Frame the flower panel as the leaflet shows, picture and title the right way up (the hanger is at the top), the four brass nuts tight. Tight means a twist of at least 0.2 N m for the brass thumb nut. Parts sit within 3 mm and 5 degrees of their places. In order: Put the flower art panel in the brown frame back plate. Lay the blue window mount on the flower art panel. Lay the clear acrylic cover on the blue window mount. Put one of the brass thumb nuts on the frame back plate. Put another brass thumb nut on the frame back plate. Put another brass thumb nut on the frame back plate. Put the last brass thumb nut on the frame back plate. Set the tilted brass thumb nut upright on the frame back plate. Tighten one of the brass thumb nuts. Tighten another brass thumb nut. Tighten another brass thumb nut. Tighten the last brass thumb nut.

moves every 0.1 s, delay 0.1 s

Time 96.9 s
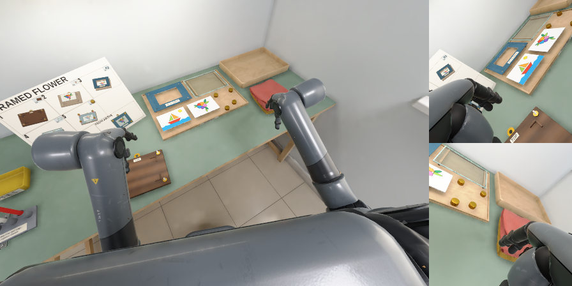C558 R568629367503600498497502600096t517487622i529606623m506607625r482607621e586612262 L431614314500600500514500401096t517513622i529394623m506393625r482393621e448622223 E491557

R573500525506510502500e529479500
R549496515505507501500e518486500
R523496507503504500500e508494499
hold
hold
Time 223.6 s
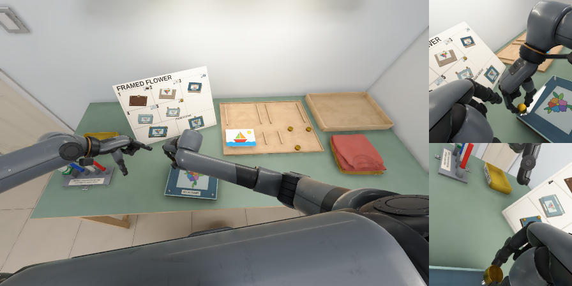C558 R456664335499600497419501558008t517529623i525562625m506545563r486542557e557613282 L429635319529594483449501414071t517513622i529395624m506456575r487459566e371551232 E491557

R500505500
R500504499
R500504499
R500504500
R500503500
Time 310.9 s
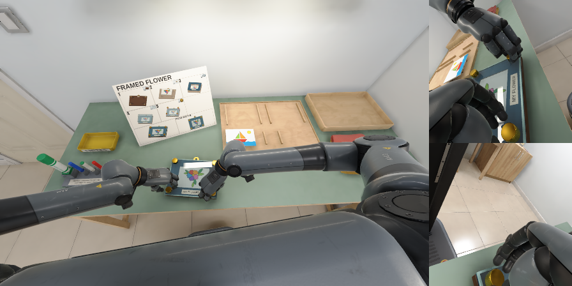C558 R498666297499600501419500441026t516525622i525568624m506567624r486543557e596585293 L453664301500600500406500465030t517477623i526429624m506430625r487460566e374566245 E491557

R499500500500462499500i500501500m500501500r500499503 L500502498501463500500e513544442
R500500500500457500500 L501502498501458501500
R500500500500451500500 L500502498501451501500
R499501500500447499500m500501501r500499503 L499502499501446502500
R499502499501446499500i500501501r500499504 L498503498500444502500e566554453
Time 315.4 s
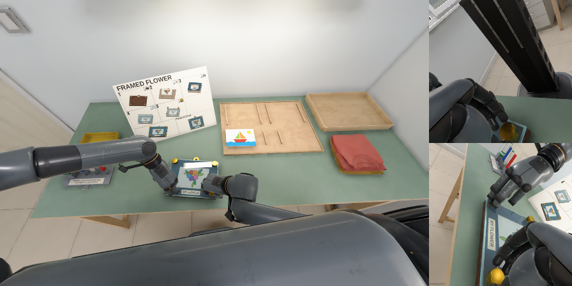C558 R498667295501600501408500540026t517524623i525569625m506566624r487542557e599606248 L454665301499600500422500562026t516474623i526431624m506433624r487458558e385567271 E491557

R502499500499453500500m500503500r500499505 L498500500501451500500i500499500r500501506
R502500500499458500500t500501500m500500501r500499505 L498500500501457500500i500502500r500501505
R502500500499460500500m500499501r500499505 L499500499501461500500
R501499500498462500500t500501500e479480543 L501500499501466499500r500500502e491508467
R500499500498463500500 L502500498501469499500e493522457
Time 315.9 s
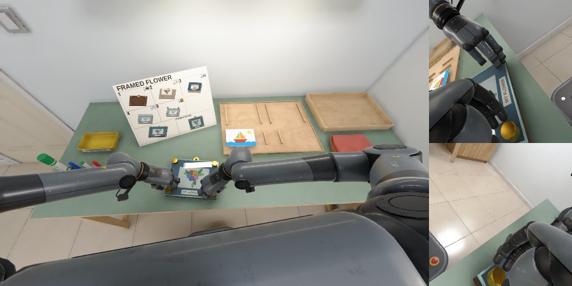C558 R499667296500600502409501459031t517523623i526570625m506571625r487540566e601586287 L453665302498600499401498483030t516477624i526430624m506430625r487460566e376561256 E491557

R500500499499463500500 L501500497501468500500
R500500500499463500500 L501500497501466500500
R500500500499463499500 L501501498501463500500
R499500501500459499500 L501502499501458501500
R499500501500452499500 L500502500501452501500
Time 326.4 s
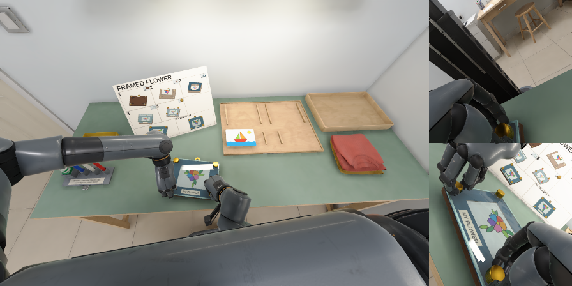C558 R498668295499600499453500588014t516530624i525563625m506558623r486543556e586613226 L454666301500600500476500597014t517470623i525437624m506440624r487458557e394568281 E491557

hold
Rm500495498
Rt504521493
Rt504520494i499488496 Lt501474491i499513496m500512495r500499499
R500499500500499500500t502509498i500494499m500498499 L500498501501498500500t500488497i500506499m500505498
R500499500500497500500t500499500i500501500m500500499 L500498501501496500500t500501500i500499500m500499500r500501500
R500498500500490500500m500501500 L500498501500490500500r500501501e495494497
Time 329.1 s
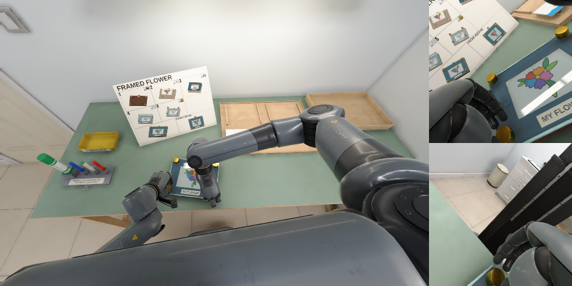C558 R498667296499600500526501404031t517523624i526570625m506571625r487540566e565579312 L453665302501600499501499400030t517477623i526430624m506430625r487460567e400604206 E491557

L500501499500499501500
hold
R499500500500501499500t500505500i500495500m500495500 L500500500500501500500t500497501i500503501m500505500
R498500499500504499500t500511500i499489500m500490500 L499501501500504500500t500491501i499508501m500510500
R498501499500508499500t500504499i500498499m500498499 L499502501500508500500t500489500i499511500m500505500
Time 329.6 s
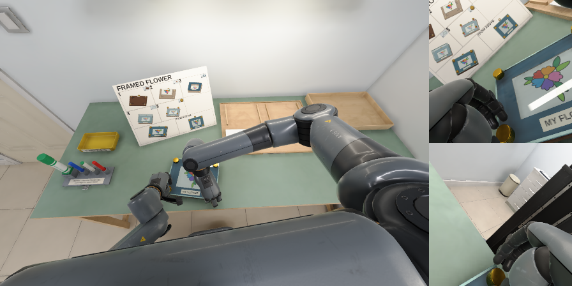C558 R498667296500600500539500408029t517524624i526569625m506570625r487540566e563580313 L453665302500600500514500401029t517476623i526430624m506431625r487460567e403605204 E491557

R499501500500514500500t501512496i500496498m500496497r500500499 L499502501500514500500t500498500i499507500m500506500
R500501500500524500500t502523492i499492497m500493496r500500497e519500496 L500500502500524500500t500494498i500502499m500502499e469479516
R501500499500539500500t503532487i499486495m500487495 L500500501500539499500t501481494i499507497m500508496r500500498
R501500499500548500500t504529488i499485495m500489496r500500497 L500500501499549499500t503470489i499512495m500512494r500500497
R501499500500549500500t505529488i499484494m500488495r500500497e543500483 L500499501500549499500t503466486i499515495m500515493
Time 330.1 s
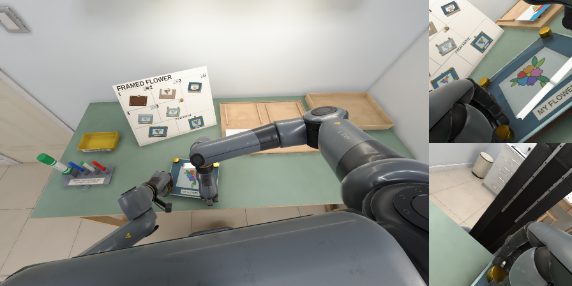C558 R498668296501600501501501400016t516531623i525564624m506563623r487540564e571580310 L453666302500600500475500403017t517472624i525438625m506439624r487460566e390596212 E491557

R501499500500546501500m500487495 L499498502500546499500t503466486i499514495r500500497
R501499500500542501500r500500497 L499497502500541499500r500500497e480455555
R501499500500538501500 L499497503500537499500
R502499500500536500500r500501497 L500497502500535499500t503469487i499513495r500500497e497464553
R501499500500537500500 L500497503500534500500
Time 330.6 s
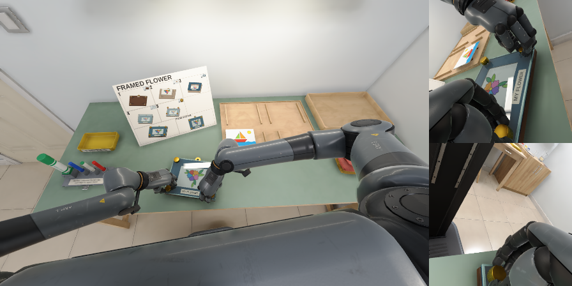C558 R498668296501600500427501432015t516532622i525564624m506563623r487540560e592581300 L453667302500600500411500454015t517470624i525439624m506439624r487460561e375571240 E491557

R501499499500538500500 L500498502499534500500t503471489i499512496m500514494r500499497
R501499500500538501500m500487494r500501499 L501498501499536500500t502473490
R501499500501543501500 L502498499499542500500m500513494r500499498
R500499500501549500500 L502498499499549500500t502474490i499512496r500499498
R500498500501552500500t506528488m500487494r500501499 L502498498499553500500i499511496r500499499
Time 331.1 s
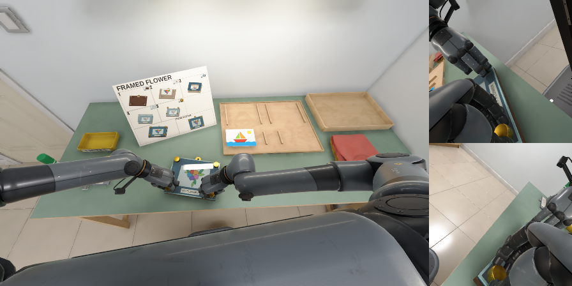C558 R498668295501600500400501498015t516532622i525564624m506563623r487542557e604590279 L453667302500600500402500521015t517470623i525439624m506438624r487459558e379564260 E491557

R501498501501554500500 L502499498499555499500t502475490m500512494r500499499
R501499502501556500500 L502499498499556500500e528509536
R501499501501553500500 L501499498500553500500t502474490
R501498501502535500500 L501499498500535500500t502472489i499511496m500513494
R501499501501513499500 L501499499499514501500t503470489i499512496
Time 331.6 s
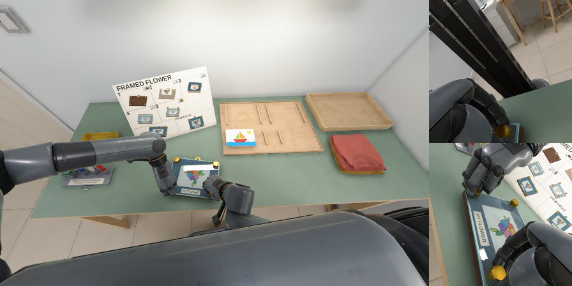C558 R498668295500600499443501582015t517532623i525564624m506562623r486543556e592611234 L453667301501600500465500594015t517471623i525439624m506439624r486457556e391570277 E491557

R500499501 L500499500t502472490i499511496
Lt501479493i499508497m500510496
hold
Lm500510496
hold
L499499500t502476492i499510497m500512495
Lt502474490i499511496m500513494
Lt503472489i499512496m500514494
R500499500 Lt503469488i499513495m500515493
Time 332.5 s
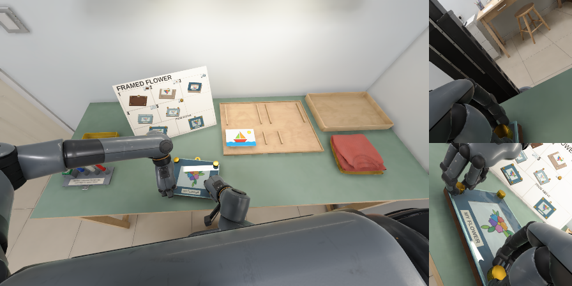C558 R498668295500600500452500588014t518532623i525564624m506562623r486543556e588613230 L453666301500600499476501597015t517470623i525439624m506438624r486457556e393570279 E491557

hold
Rt502516495i499491498m500493497 L499499500501499500500t502482495i499507498m500509497
R499499499500498500500t500502500i500499500m500499500 L500499500501497500500t500499500i500501500m500501500
R499498499500492500500t500499500i500501500m500501500 L500498501500492500500t500501500i500499500m500499500
R499498499500484500500t500499500i500501500m500501500 L500497501500485500500t500501500i500498500m500499500
R499498499500473500500t500499499i500501499m500502499 L501497501500473500500t500501499m500498499e487495487
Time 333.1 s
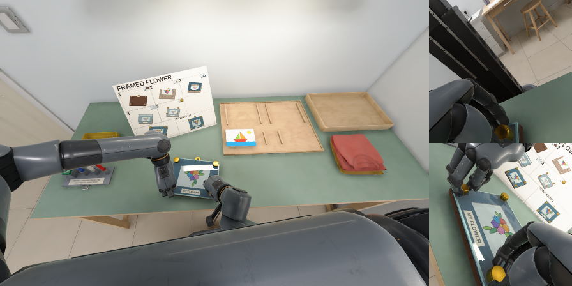C558 R498667295501600500445500583019t518529623i525566624m506563623r486543556e590612232 L453666301500600500468500595019t516473624i525437625m506436625r486457556e393570278 E491557

R499497499500459500500t500498499i500502499m500502499 L501498501500459500500t500502499i500498499m500498499
R499498499500449500500t500497500i500503500m500503500 L500498501501449500500t501505500i501494500m500494500r500501503
R500499499499447500500t500497500i500502500r500500501 L498499502501447500500t501504500i501493500r500502506e475488465
R500500500499450500500t500497501i500501501m500503501r500499505 L498500502500449499500i500495500r500503507
R501500501499454500500m500503501r500497506 L498500500500454499500i500499500r500501506
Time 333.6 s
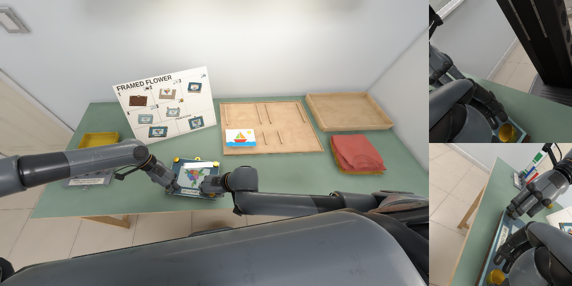C558 R498667295501600501403501525025t518526623i526569624m506566623r486543556e604598264 L453665302499600500412499548029t517477624i526431624m506431625r487458559e382566265 E491557

R502500500498457500500t499498501i500501501r500498507 L498500499501457500500r500500505
R501500500498460500500m500502501r500499505 L499500499501461500500t500499500
R500500500499462500500r500500504 L502500498501466499500e492510466
R500500499499463500500e473488531 L502500498501469499500
R500500499499463499500 L501500497500467500500e500533449
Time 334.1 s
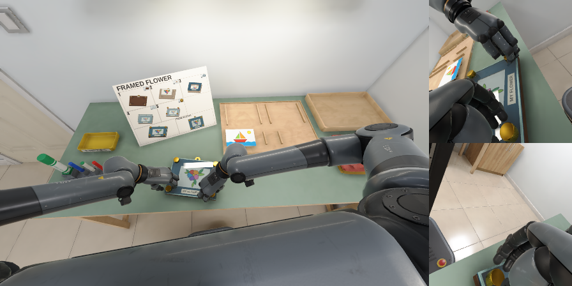C558 R498667296500600501418501443030t517523624i526570625m506570624r487540566e596579297 L453665302500600499406499467030t517476623i526430624m506430625r487460566e375564249 E491557

R499499500499461499500 L501501497500463500500
R499499500499459499500 L500502498501459501500
R499500500499454499500 L501501499502454501500
R499501500499449499500 L500501499502448501500
R499501500500446500500 L498502499501445502500e557556448
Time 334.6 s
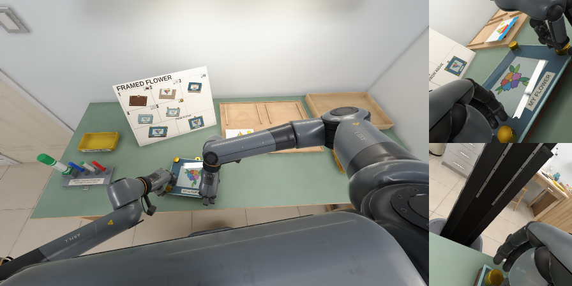C558 R498667296500600501482501402030t517523624i526570625m506570625r487540566e579578309 L453665302501600499456500410030t517476623i526430624m506430625r487459566e381587220 E491557

R499502499500449500500 L498503499501448502500
R500501500500468499500 L499501499501467502500
hold
R500501500500498499500
hold
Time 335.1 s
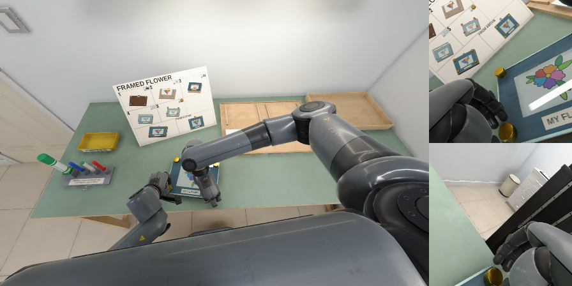C558 R498667296500600500540500408030t517523624i526570625m506570625r487540566e562578313 L452665302500600500515500401030t517476623i526430624m506430625r487459566e403606204 E491557

L501500500500500500500
hold
R500500501500502500500t500507500i499494500m500495500 L501501501500501500500t500495500i500505500m500506500
R501501501500505500500t500511500i499489500m500489500 L501502503500504500500t500490500i499510500m500511500
R502501501500509500500t501509498i500496499m500497499 L502502503500510500500t500497500i500501500m500502499
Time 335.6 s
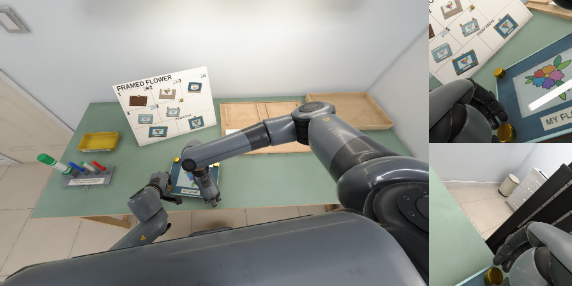C558 R498667296500600500538500407025t516526624i525567625m506567625r487540566e562579313 L452666302500600500514500401025t517474623i525432625m506433625r487459566e403606204 E491557

R501501500500515500500t502518494i500494497m500495497r500500498e513498499 L501501502500516500500t501488497i500504499m500504498r500500498
R501501500500527500500t504529488i499489495m500492495r500500497 L501500501500527500500t503476491i499508496m500507495r500500497
R502500499500541500500t505530487i499487495m500490495 L502499501500542500500t504468487i499513495m500513494r500500497e452461533
R503500498499549501500t506530488i499483494m500488495r500500497 L502498502500549499500t503471488i499513495r500500497
R502500498499549501500r500500497 L501497501500548499500t503471488i499515495m500513494r500500497
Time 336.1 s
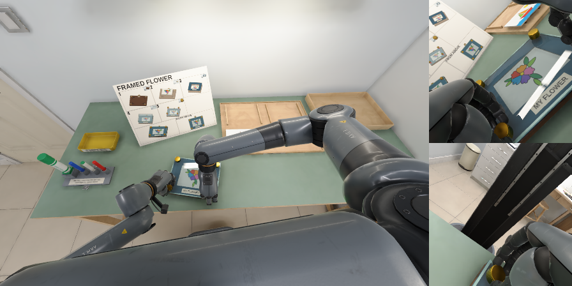C558 R498668296501600501488501401015t514532622i525565624m506562622r487540564e572579311 L454667303499600500462500408015t517469622i525436624m506438623r487459563e390596213 E491557

R502499499500546500500t507528489i498481494 L500497500500545499500r500500497
R501499498500541500500r500500497e534497483 L500497501500540499500r500500497
R501499498500537501500 L500496502500536499500
R501499499500535501500 L500497502499534499500r500499497
R500499498500535501500t507529488m500490496r500501498 L500497501500533500500
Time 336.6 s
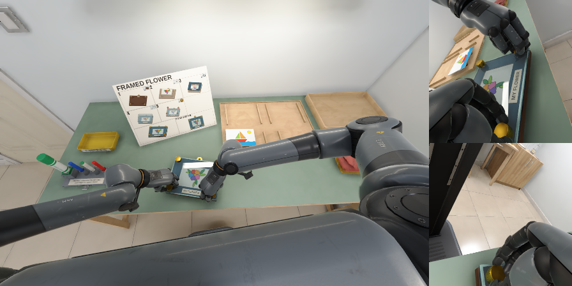C558 R499668296501600501421501438014t515532623i525565625m506561622r487540559e592578301 L454667302500600500408500462015t517469623i525436624m506438623r487459559e375571242 E491557

R500499498500536501500 L500497500500533500500
R501499498500538501500 L501497499499535500500r500499499
R500499498500542501500m500491496r500501499 L502497498499541500500
R499499498500547501500 L502497498499547500500
R498499499501551501500 L502498497499551500500
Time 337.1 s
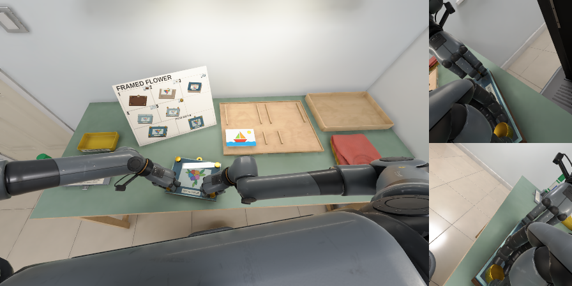C558 R499668295501600499400501506014t516532623i525565625m506560622r487542557e604588280 L454667302500600500405500530015t517469623i525436624m506438623r486458557e379562263 E491557

R499498500501554500500 L502498496499554500500
R499498501501555500500 L501498497500555500500e527507534
R499499501501554500500 L501498497500554500500
R499499501501537500500 L501498498499537500500
R499498501502516500500 L501498499499515500500
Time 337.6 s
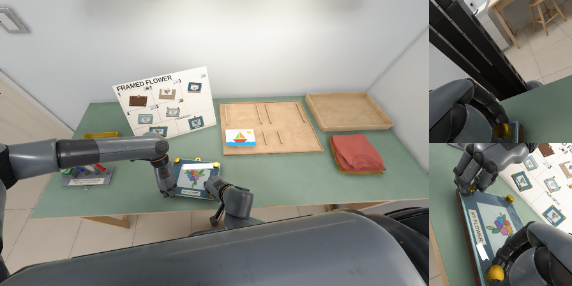C558 R499668295500600499447501585014t516531623i525564625m506559622r487542557e593610236 L453667301500600501470499595015t517469623i525436624m506438623r486458557e392568279 E491557

hold
L501499500500501500500
Lt504472489i499514496m500512495
Rt505525490i499485494m500494497r500501499 Lt503478492i499511497m500509496
R499499501500498501500t502511497i499493498m500497499 L500498500500498500500t501490498i500505499m500504499
R500499500500496501500t500499500i500501500m500501500r500499500 L500498501500496500500t499500500i500500499m500500499
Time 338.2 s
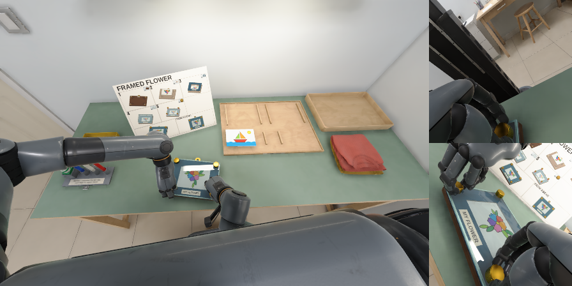C558 R499668295500600500453500588014t516531623i525564624m506559622r486543557e589612230 L454667301500600500476500597015t517469623i525436624m506438623r486458557e394569281 E491557

R500498500500490500500t500499500r500499501 L500498501500489500500t500501500i500499500m500499500
R500498500500481500500t500499500i500501500m500502500 L500497501501481500500t500501499i500498499m500499499
R500497500500467500500t500499500i500501500m500502500 L500497501501467501500t500502500i500498500m500498500e483494483
R499497499500454500500t500496500i500504500m500505501 L500498501500453500500t500503500i500497500m500496500
R499498499500448500500t500494500i500505499m500507501r500499504 L499499501500447500500t500503500i500497500m500497500e474490467
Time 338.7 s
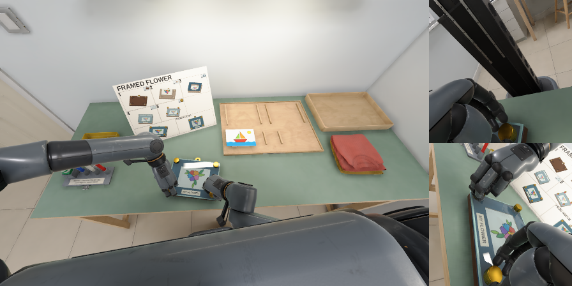C558 R499667295500600501422500563020t516529623i525568625m506562622r487542557e598608242 L454666302499600501440499580021t517472623i525433624m506435623r486458557e389567276 E491557

R500499500499447500500t501495500m500506501r500498506 L498499501500447500500t500504500i500498500m500498500r500501502
R501500500499451500500i500501500m500504501r500498506 L498500501500451499500m500498500r500501505
R501500501499457500500i500499500m500502501r500500505 L498500501501456499500i500500501m500498501r500501505e485487474
R501500501499459500500r500500504 L499501499501460500500m500498501r500501506e488495473
R501500500499459500500i500499500e473468553 L500500498500463499500r500501505e489511462
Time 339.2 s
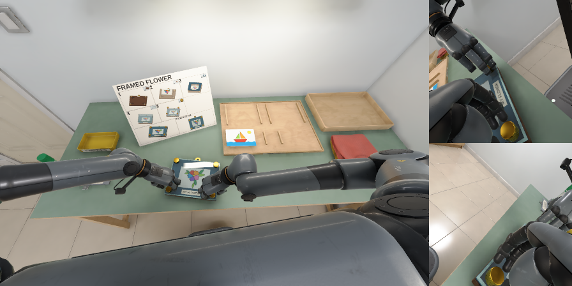C558 R499667295500600502402500479030t517523623i526571624m506569624r487540565e604586284 L453665302499600500400499501029t517476623i526430624m506431624r487459562e378561260 E491557

R501500500499458499500 L501500497500465499500e492525452
R499499499499458499500m500501500 L500500498501465500500i500499500m500499500r500500502
R498499500499460500500 L500501498501463500500
R499499500499461500500 L501501498501461500500r500500501
R499499500499457499500 L501502499501457501500
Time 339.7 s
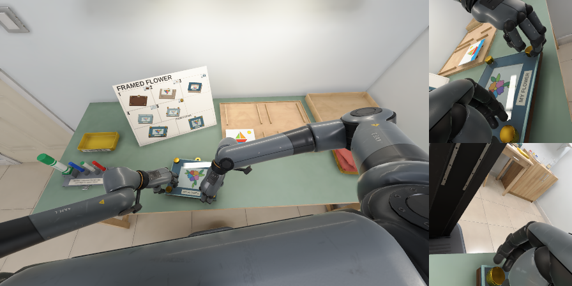C558 R499667296499600501443501418031t517523623i526571624m506570624r487540567e588575305 L454665302501600499422500437030t517476623i526430625m506430624r487460566e375574236 E491557

R499500500500450499500 L500502499501450502500
R498501500500446499500 L498502499501445502500
R498502500500446499500 L497503499501444502500
R499501500500460499500 L498502499501459502500
R500501500500481499500 L500501499501481502500
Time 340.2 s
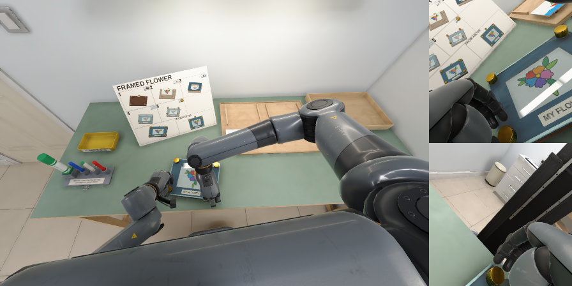C558 R498667296499600500531500405031t517523623i526571624m506570624r487540567e566577314 L453666302501600499506499400030t517477623i526430625m506430624r487460567e398602207 E491557

hold
hold
L500500500500500500500
hold
R500500499500501500500t500502500i500498500m500498500 Lt500498500i500504500m500503500
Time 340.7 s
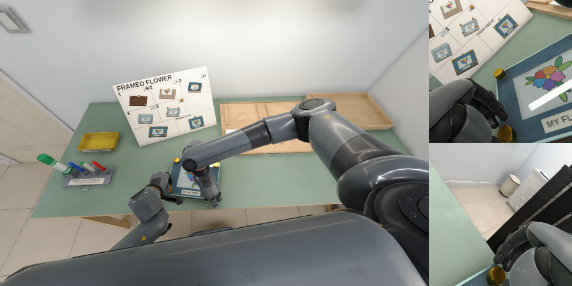C558 R498667296500600500540500408031t517523623i526571624m506570624r487540567e561577314 L453666302500600500515500401030t517477623i526430625m506430624r487460567e404606204 E491557

R500500498500503500500t500508500i499492500m500492500 L501501500500503500500t500492500i499509500m500508500
R500501497500507500500t500511500i499489500m500489500 L500501500500507500500t500489500i499511500m500511500
R500501498500513500500t500501500i500499500m500501500e509499499 L500501500500513500500t500502500i499506500m500505500e481488507
R500501499500522500500t501508498i500499499m500500499r500501499 L500500501500522500500i500501500m500504500
R501501500500536500500t503521493i500494497m500495497r500500497 L500501501500536499500t501486496i499507497m500504498r500500499
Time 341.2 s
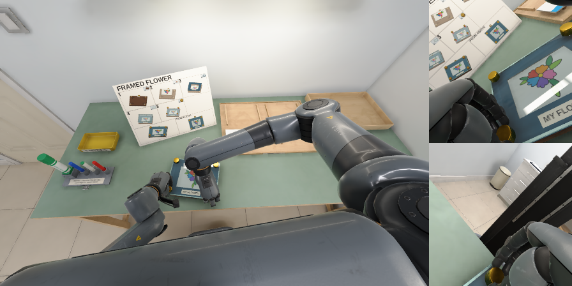C558 R498668296500600501525501403021t516526624i525564625m506564624r487540567e563577314 L453666302500600500500500400020t517475624i525438625m506439625r487460567e400604206 E491557

R502501500499547500500t504532487i499487495m500487494 L501500500500548499500t503473492i499513495m500510495r500500497
R502501498499548500500t505529488i499487495r500500497e543499486 L500499500500549499500t504465487i499517493m500513493
R502500498500545500500t506529488i499483494m500489495r500500497 L499498501500545499500r500500497
R502499498500542500500r500500497 L498497501500541499500i499517494m500513494r500500497e476453555
R502499498500538501500m500490496r500500497 L498497502500537499500t503469488r500500497
